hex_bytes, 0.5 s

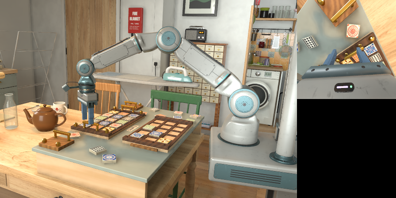R -248 362 1103, 1 100 0, -55 0 83, 64. Base. Camera 556, 1 23 97, 100 -4 0

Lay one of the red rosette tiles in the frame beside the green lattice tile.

A36934A097FB8099D66A3800800800
